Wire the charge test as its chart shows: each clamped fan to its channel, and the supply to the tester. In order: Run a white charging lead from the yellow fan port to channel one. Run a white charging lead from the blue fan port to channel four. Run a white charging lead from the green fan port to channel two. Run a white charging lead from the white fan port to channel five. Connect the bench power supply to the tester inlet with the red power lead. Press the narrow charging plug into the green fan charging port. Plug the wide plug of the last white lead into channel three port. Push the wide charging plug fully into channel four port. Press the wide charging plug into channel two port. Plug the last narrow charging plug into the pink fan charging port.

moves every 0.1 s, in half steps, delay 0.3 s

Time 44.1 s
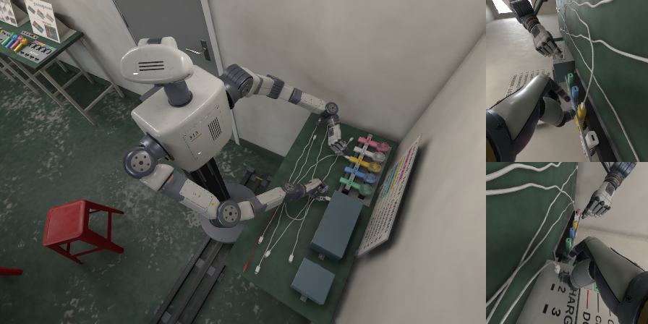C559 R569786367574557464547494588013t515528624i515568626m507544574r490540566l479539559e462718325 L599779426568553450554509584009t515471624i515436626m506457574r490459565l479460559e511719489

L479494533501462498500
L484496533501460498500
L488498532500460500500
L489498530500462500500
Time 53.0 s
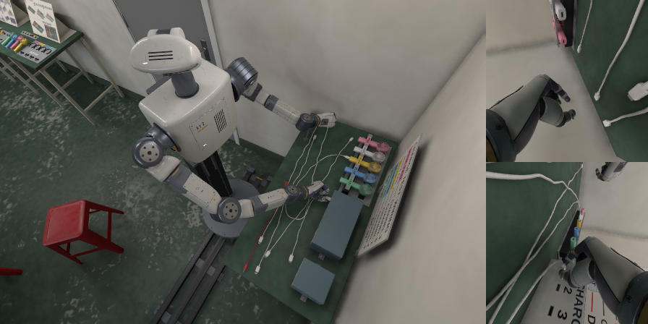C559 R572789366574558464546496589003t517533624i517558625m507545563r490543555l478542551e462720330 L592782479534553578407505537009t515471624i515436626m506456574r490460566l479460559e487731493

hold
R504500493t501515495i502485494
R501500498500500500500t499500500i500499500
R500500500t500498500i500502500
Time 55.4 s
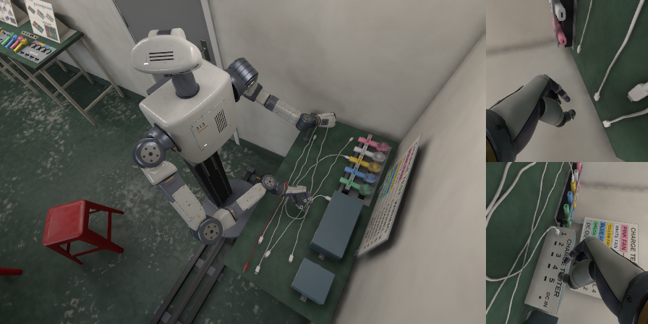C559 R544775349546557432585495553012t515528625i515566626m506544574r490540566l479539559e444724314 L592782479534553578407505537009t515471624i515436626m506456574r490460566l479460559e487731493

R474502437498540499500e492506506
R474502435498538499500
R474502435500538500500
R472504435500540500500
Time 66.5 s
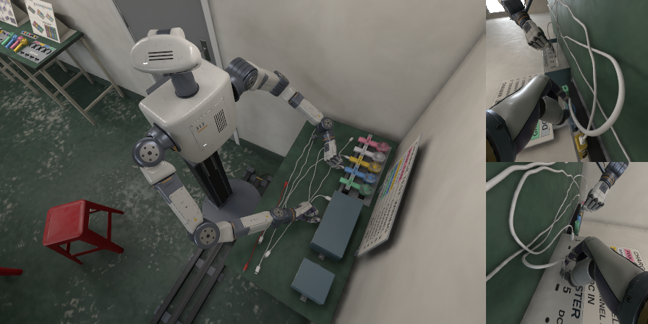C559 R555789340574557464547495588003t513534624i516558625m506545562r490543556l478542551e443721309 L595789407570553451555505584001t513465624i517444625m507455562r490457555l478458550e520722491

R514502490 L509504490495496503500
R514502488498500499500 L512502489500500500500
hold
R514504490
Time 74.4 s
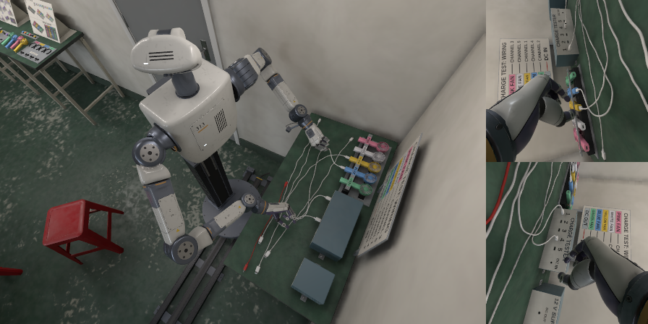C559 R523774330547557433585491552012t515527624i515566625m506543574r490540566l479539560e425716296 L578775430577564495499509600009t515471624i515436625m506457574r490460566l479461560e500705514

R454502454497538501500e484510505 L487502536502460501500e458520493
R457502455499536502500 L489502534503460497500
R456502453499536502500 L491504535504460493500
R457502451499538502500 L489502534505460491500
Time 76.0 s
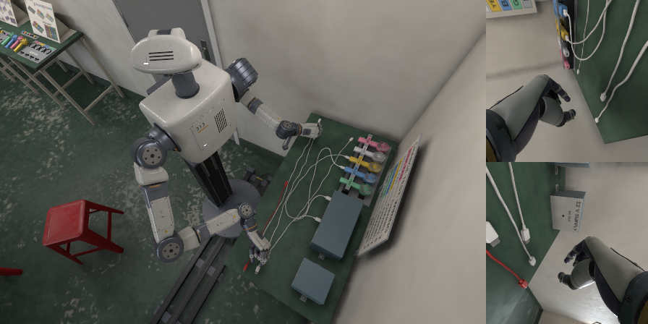C559 R487778292470558424591494460012t515527624i515566625m506543574r490540566l479539560e411723300 L570778460544553572413506549009t515471624i515436625m506457574r490460566l479461560e470729493

hold
hold
hold
hold
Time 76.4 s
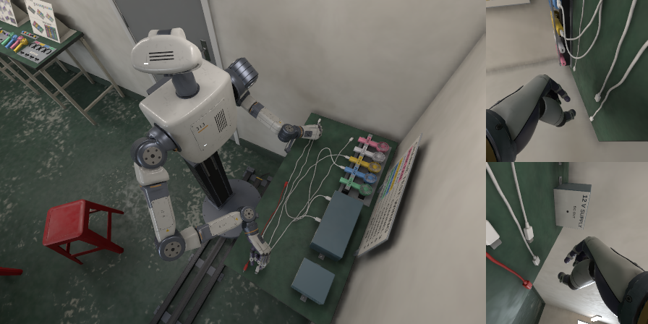C559 R487782290468557425590494457012t515527624i515566625m506543574r490540566l479539560e411724301 L571782461541553574411506545009t515471624i515436625m506457574r490460566l479461560e470732489

R500504500 L500508492
R502510501 L499518483
R502518501 L496530474502502501500
R503522499 L493538468
R500526500 L495546469
R500532500 L495550475
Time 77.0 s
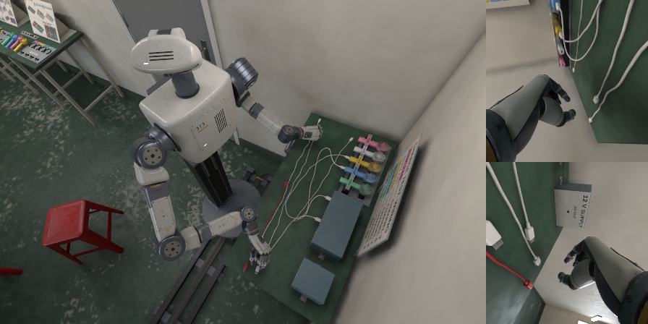C559 R487783290468557425590494457012t515527624i515566625m506543574r490540566l479539560e412725302 L571784459541553574411506545009t515471624i515436625m506457574r490460566l479461560e471733487

R501534503 L498548487
R502534501499498502500e510506509 L499540496
R500532500e510504507 L500528500
R500530500 L499518502
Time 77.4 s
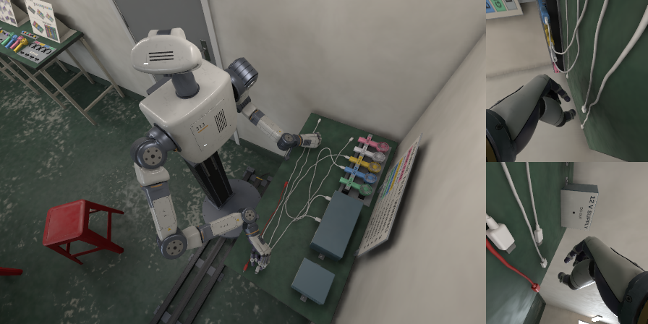C559 R487788290468557425590494457012t515527624i515566625m506543574r490540566l479539560e412726304 L570792453542553574411505546009t515471624i515436625m506457574r490460566l479461560e471737481

R499526502 L500510508
R500522500 L499504516
R500518500 L504502526
R499514502 L509500532
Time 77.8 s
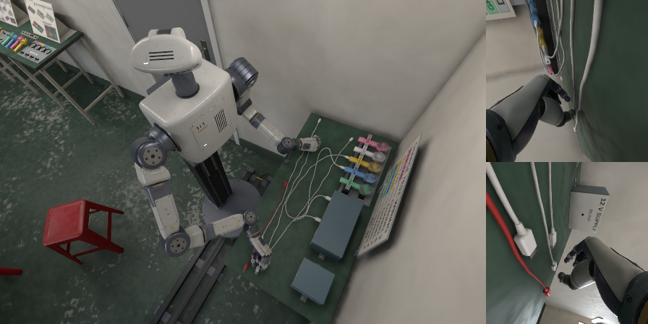C559 R487794290468557424591495458012t515527624i515566625m506543574r490540566l479539560e414728306 L570799453542553574411505546009t515471624i515436625m506457574r490460566l479461560e472738479

R499510502 L509500530
R502506501 L507500523e509492519
L505502512t500502501
L503502505
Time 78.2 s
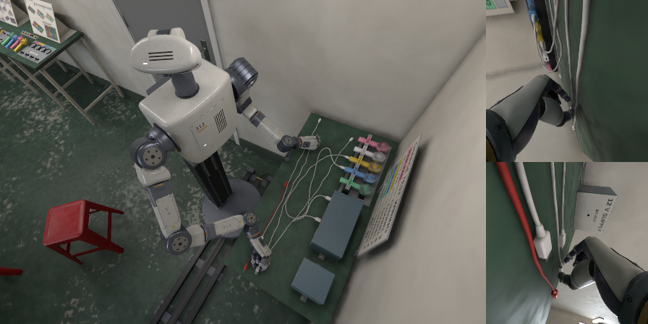C559 R487799290468557424590495458012t515527624i515566625m506543574r490540566l479539560e415729308 L571799458541553574411505546008t515470624i515436625m506457574r490460566l479461560e473737482

Rt501501500
hold
hold
Rt501504500i500497500 Lt500495500i500504500
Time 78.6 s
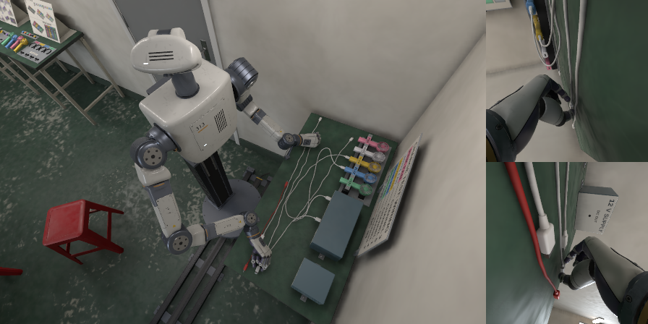C559 R487799290468557424591495458013t514527624i515566625m506543574r490540566l479539560e415729308 L571799460541553574411505546008t515470624i515436625m506457574r490460566l479461560e474736483

R500502500 L501504503
Rt501504500 Lt500494500i500504500
Rt501504500i500497500 Lt501494500i500505500
Rt501504500i500497500 Lt502494499
Rt501505500i500497500 Lt502493498i501505499
Rt501505500i500496500 Lt503484494i502514494m500500498r500500498l500500498
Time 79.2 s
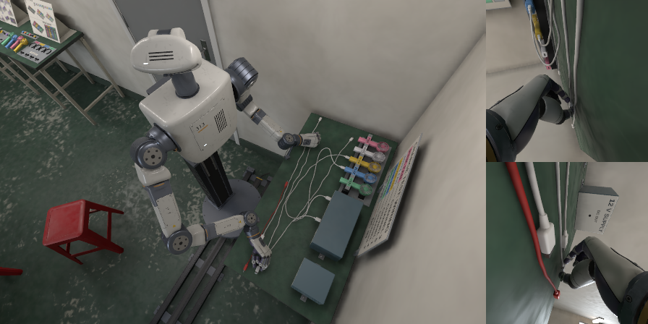C559 R487799290468557424591495458009t514530624i515563625m506543574r490540566l479539560e415729308 L571800460541553574411505546003t513466625i515440625m506457574r490460566l479461560e474736483

Rt501501500 Lt504475489i504523489m500500497r500500497
Rt502510497i501492497m500500499r500500499l500500499 Lt504476490m500500497l501500497
Rt503517494i503485494m500500497r500500497l500500497 L499502497t503481492i502519492m500500497r500500497
Rt502513495i502490496 Lt506480492i499521491m500500497r500500497l501499497
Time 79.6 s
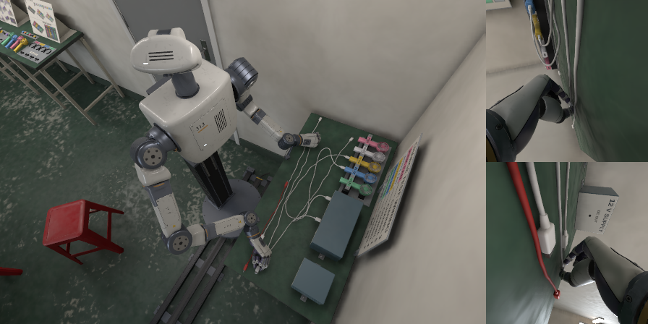C559 R487799290468557424591495458005t514532625i515561626m506543574r490540566l479539560e415729308 L572800460542553574411505546000t514464624i516441625m506457573r490460565l479461559e474736484

Rt502513496i502490497m500500497r500500497l501500497 Lt508477490i500524488m500500497r500500497
Rt502514496i501488496m500500497r500500497l501501497 Lt509475490m500500497r500500497l500500498
Rt502513497i501490497m500500497r500500497 Lm500500497r500500497l500500498
Rm500500497r500500497l500500498 Lm500500497l500500498
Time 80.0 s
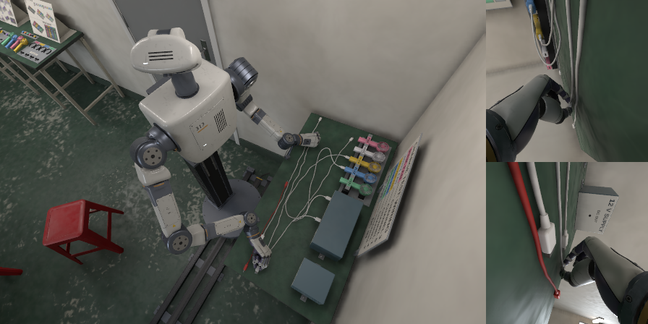C559 R487799290468557424591495458003t514534624i516560625m506544572r490540563l479539557e415729308 L572799460542552574411506546000t511463624i518442625m506456569r490460561l479460555e474736483

Rm500500497r500500497l500500498 Lt509475489i503524489m500500497r500499498l500499498
Ri502489496m500500497l500500498
Lt509475490i503523490m500499498r499499498l500499499
Rm500500497r499501498l500501498 Lt506483494i502515494l500499499
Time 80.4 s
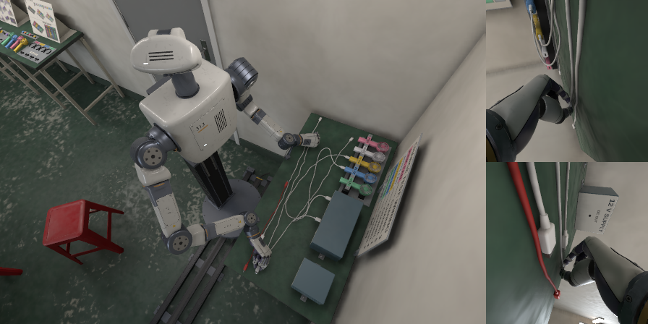C559 R487799290468557424591495458003t514534624i516560625m506544568r490540560l479540554e415729308 L572799460542552574411505546000t512463624i517442625m506456565r491460558l479460553e474736483

Lt505488496i502510496r499499499
R500492500 L500492500i502511496m500499499r500498499l500499499
R500480500m500501498r500502499l500501499 L500478500
R502462501 L501456496500504500500t503489496
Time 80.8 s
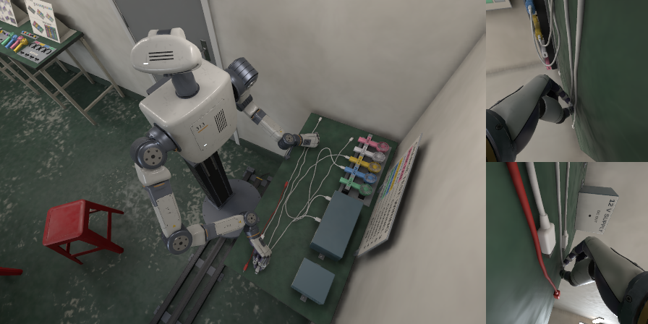C559 R487799290468557424591495458003t514534625i516560625m506544565r490541557l479541552e415729308 L572799460542553574411505546000t514463624i516441625m506455563r490459556l478459551e474736483

R503448505500498500500 L500438492500508500500t500489496
R514442523500488500500e495482477 L500436479500518500500
R525444546500476500500e500482479 L499446464497528501500
R537456564500468500500e505490489 L499462456494536505500
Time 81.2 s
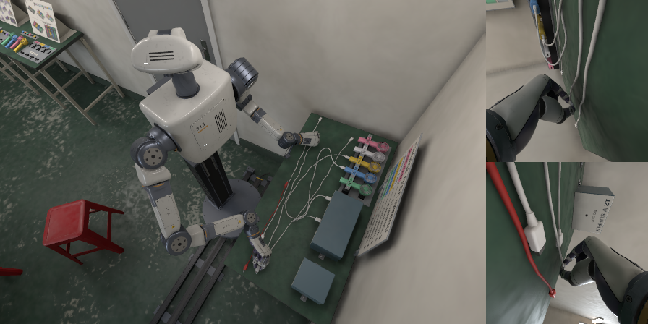C559 R487796290468557424591495458003t514534625i516560625m506545563r490542556l478542551e414728307 L572795460542553574412505547001t517463624i516441625m506455562r490457556l478458551e473735485

R539470571500464500500t503512496e509496497 L502474454494540506500
R542482574500462500500e515498500 L502482454494540506500
R542486574500462500500e516498501 L502486454491540508500
R540488571500462500500t502512496e518498502 L502488454491540510500
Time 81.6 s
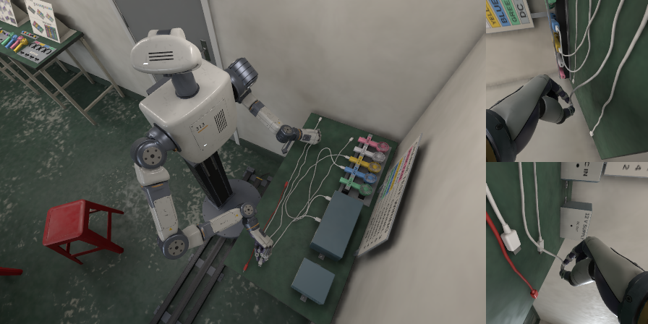C559 R493784300481557420596495474003t514534625i516560625m506545562r490543556l478542551e414725303 L572784452555555562423505564001t516464624i516441625m506455562r490457556l478458551e474728496

R541490569500462500500e521498500 L502490454493540510500t501487496i502514495
R544492568500462500500e523498501 L499492456495540511500t501488497i502512496
R544494568500464500500e525498501 L499494456495540509500t500489497
R546496569503462499500e529496501 L499494456496540507500
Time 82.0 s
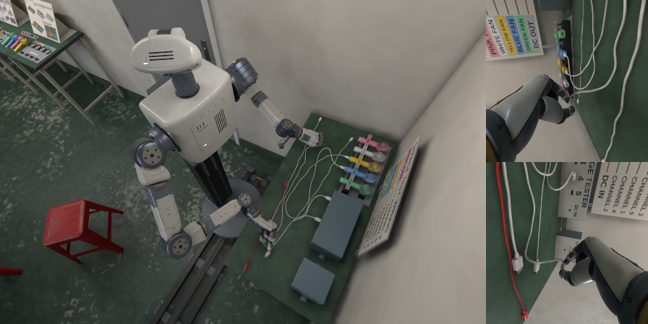C559 R501781313501557418600495497003t515534624i516560625m506545562r490543556l478542551e417725303 L573781443566561544441505581001t516464624i516441625m506455562r490457556l478458551e480722503

R546496567503462499500e529494501 L499494456497540503500t501488496i501512496
R549498564502462501500t502514496i502487496e533492502 L497496455500542500500
R549498564500462500500t501513496i501489496e537490503 L497498457501542498500
R550500562500462500500t502515495i502486495e539490504 L496502459499540496500t502485495i502515495
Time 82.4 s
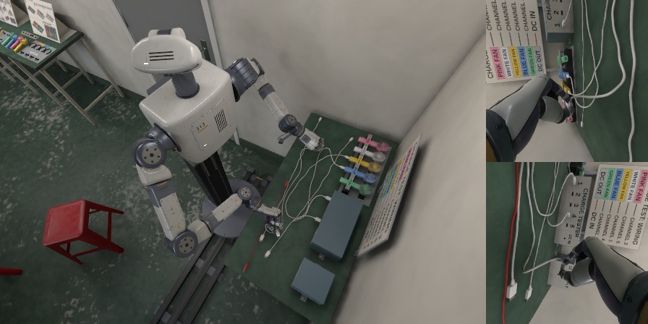C559 R512780329525557422596495526003t515534624i516560625m506545562r490543556l478542551e424724303 L573780432572566520469505595001t514464624i517441625m506455562r490457556l478458551e495712510

R552500562500462500500t502518494i503483494e539490504 L496504461500540492500t503482493i503518493
R554502561502462501500t503521492i504480492e542488505 L494504460499540489500t503480492i504520492
R555504559502462501500t503523491i504478491e546486506 L494504460499538489500t503477490i504522490
R557506558502462501500t504526489i503476489e548484509 L491506462497538489500t503475489i504525488
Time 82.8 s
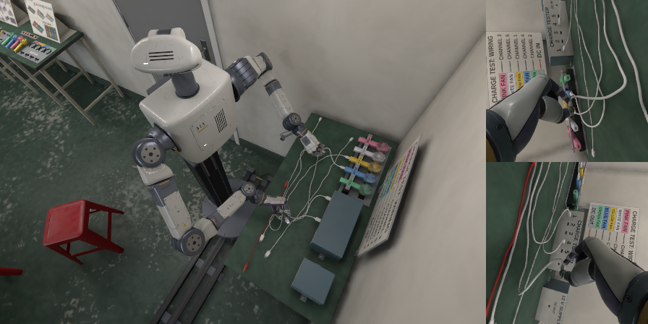C559 R522780340542557429588495548003t514534624i516560625m506545562r490543556l478542551e429723304 L572779423576565502493505600001t514464624i516441625m506455562r490457556l478458551e502709511

R560506556502462501500i501475488e551484512 L494506460497538489500t505476490i502526488
R563508553500462500500t508524490e554482515 L498510460497540491500t508477490
R567512548500464500500t511524490i502476489e554484521 L504512455496540492500t510476490i504525488
R571518533502468501500e550488526 L517518453497536495500
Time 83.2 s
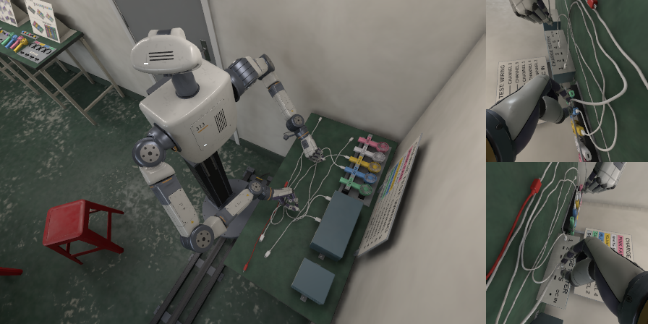C559 R534780353558557443572495569001t511536623i522559625m506545562r490543556l478542551e439721306 L571780414578559480521505598000t511462623i520442625m506455562r490457556l478458551e503712509

R571524514502476501500e540496532 L530524451499530497500t507478491i504522490
R563526494502486501500t504527489i504477490e530504532 L540526454498522499500t505480492i504519492
R549526484e518512531 L543526463t504477491i504522491
R536520480501498498500e509512524 L537522474i501523489
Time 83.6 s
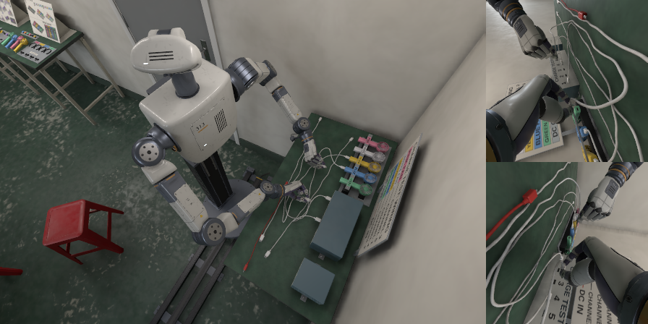C559 R548783364571557459553495585003t515534624i516559625m506545562r490543556l478542551e450718310 L572782405574553459546505588000t514463624i516442625m506455562r490457556l478458551e507717504

R524514484t502525489i501476489e505512518 L527516481t503484495i500516494
R513508492500500500500t504517494i498483493r500501499e503508511 L516508488t503489496i502511496
R505504497t506510497i498489496e501504504 L508504496
hold
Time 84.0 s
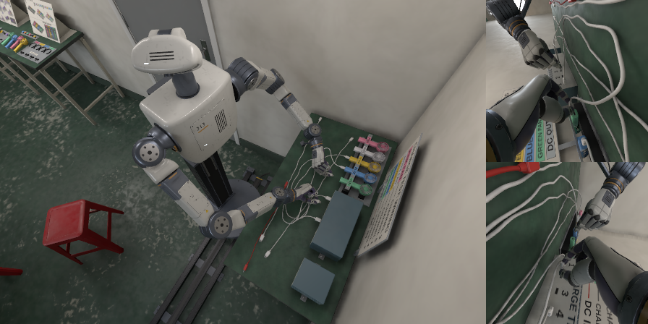C559 R559788361573557464547495588002t514536624i520559625m506545562r490543556l478542551e454719317 L580788396569553451555505583000t515464624i517442625m506455562r490457556l478458551e516723493

Rt504512496i502490497 L499500502t502488496
Rt501513496
hold
hold
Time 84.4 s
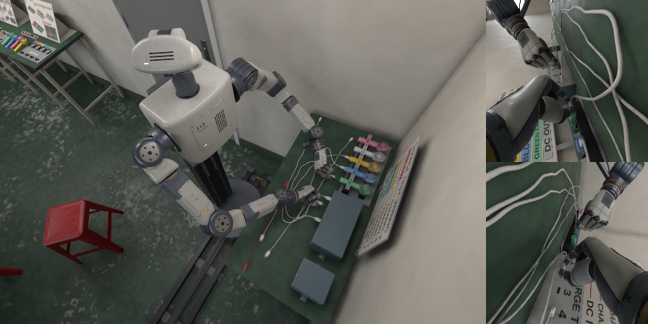C559 R560789361573558464548495588003t517534624i516560625m506545562r490543555l478542550e455720318 L582789395569553451555505584001t516464624i516442625m506455562r490457556l478458551e517724492

R508498494498498499500 L508500496497498501500
R516496490t500512496i501488496 L515502492495496503500
R520496490498498499500 L520502490t501487496
R518500491 L518500489
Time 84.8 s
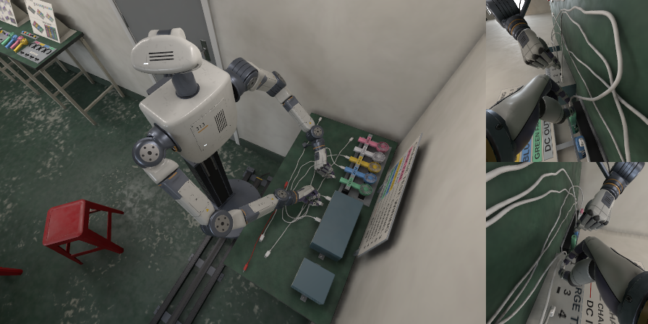C559 R560789361573558464548495588003t517534624i516560625m506545562r490543555l478542550e455720318 L582789395569553451555505584001t515464624i516442625m506455562r490457556l478458551e516723492

R513500492 L513500492
R510500495 L510500495503502499500
R508500494499500502500 L508500496
R506500495497498501500 L505500497503504499500
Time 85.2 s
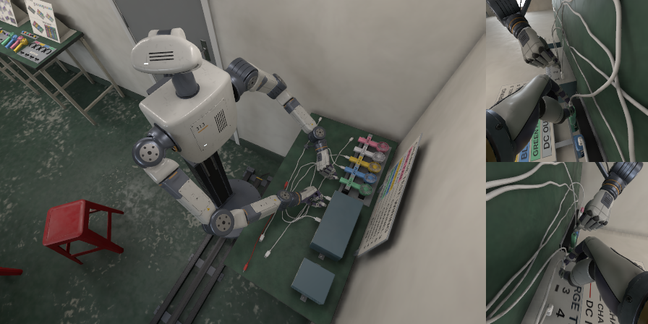C559 R564789358574557464546496588003t516534624i516560625m506545562r490543555l478542550e456719319 L585789393570553451553508584001t515464624i516442625m506455562r490457556l478458551e518725489

R504500495t500514495i502486495 L504500499503502499500
R502502492t500516495i503484494 L504502499503502499500
Rt500519493i503481492 L504502499503500499500
R504502493t500521492i504478491 L504502499503502499500t501486495i502513495
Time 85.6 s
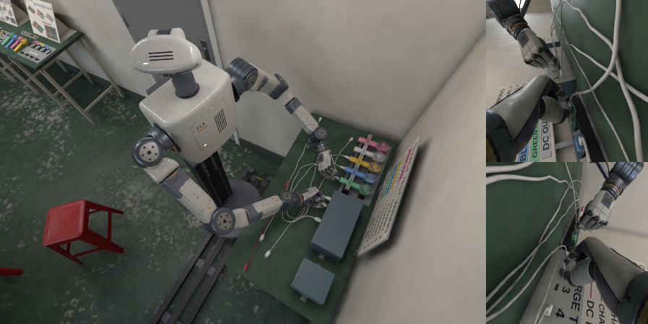C559 R565788358574557464546497589003t516534624i516560625m506545562r490543555l478542550e457719319 L586789393569553451554506584001t515464624i516442625m506455562r490457556l478458551e519725488

R508502494t501524490i505476489 L505502497503502497500t501483494i502516494
R509502492t502526489i505474488 L506502495503502497500t502480493i503519492
R509502492497500501500 L506502495503502499500t503478492i504521491
Rt501526489 Lt503475490i504523489
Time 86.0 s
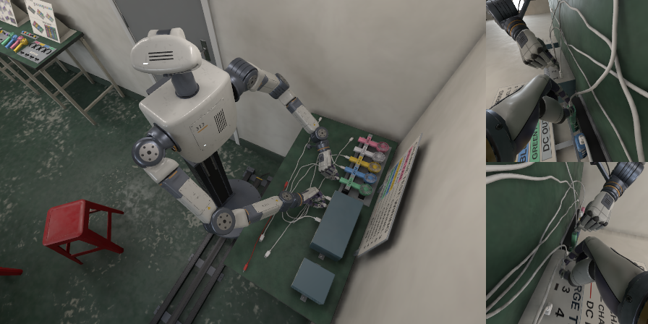C559 R565788358574557464545497589002t516535624i516560625m506545562r490543555l478542550e457719319 L587789393569553451556504583001t514464624i516442625m506455562r490457556l478458551e521724489

Lt503473488i505526487
hold
Lt505473489i503525488
hold
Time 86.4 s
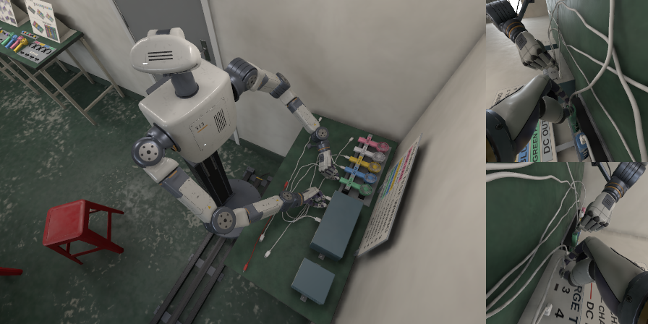C559 R565789358574557464545498589002t516535624i516560625m506545562r490543555l478542550e458718319 L587789393569553451557502582000t514464624i517442625m506455562r490457556l478458551e522723488

hold
R507502490503502499500t500527488i505471486 L508502494491492508500t507471487i505526487
R509504486t500528488 L511502493481486513500
R511504485 L511502493t506470486i505527487
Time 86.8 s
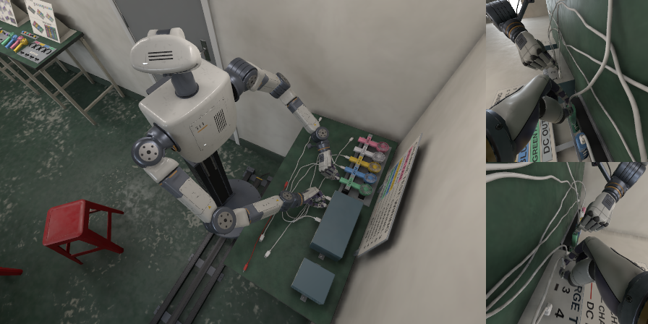C559 R565789358574557464545498589002t516535624i516560625m506545562r490543555l478542550e458718319 L587789393569553451557502582000t512464624i516443624m506455562r490457556l478458551e522723489

R516504484498500499500 L513502492495496503500t506470486
R517504485 L514504490
L513504492
Rt506527488i504471485
